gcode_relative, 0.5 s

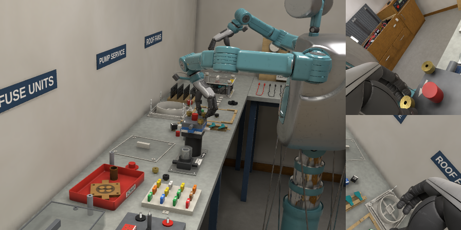R 473 -339 345, 0 0 -100, 97 26 0, 36, tips 14 21 124, 24 72 125, 6 73 125. L 453 120 179, 2 0 -100, 92 -40 2, 22, tips 17 -29 124, 23 -65 125, 6 -67 124. Base. Camera 190 1695 699, 23 -92 -32, -97 -26 4

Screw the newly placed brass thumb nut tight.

T1 G91 G1 X0.0 Y0.0 Z0.0 A0.0 B0.0 C0.0 S36.0
T2 G91 G1 X-0.3 Y0.7 Z1.1 A-0.6 B-0.1 C25.8 S28.5
T2 M100 (thumb) -0.8 3.1 0.2
T2 M100 (index) -0.1 -1.8 0.0
T2 M100 (middle) 0.0 -0.4 0.8
